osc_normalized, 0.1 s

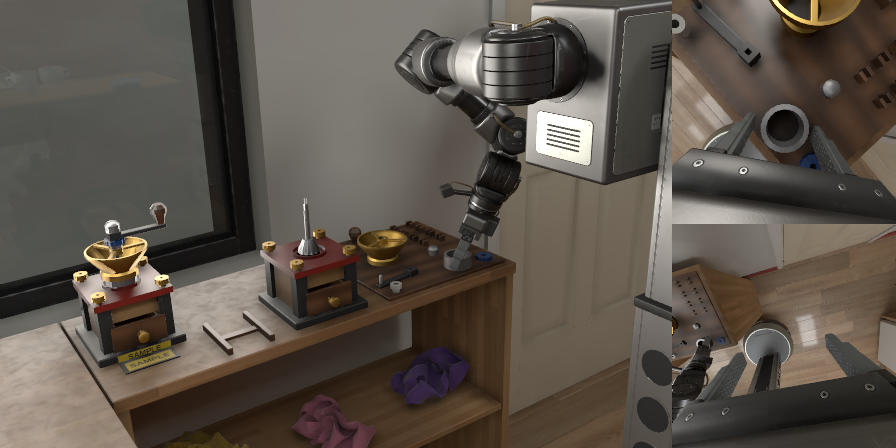R 454 -282 368, 0 0 -100, 0 -100 0, 110. L 384 108 32, 30 24 -92, 63 -77 0, 76. Base. Camera -781 1090 674, 81 -47 -35, -52 -85 -5

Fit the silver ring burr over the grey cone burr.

[0.000, 0.000, 0.000, 0.000, 0.000, 0.000, -1.00, -0.004, 0.000, -0.002, 0.000, 0.000, 0.000, 0.34, 0.000, 0.000, 0.000]
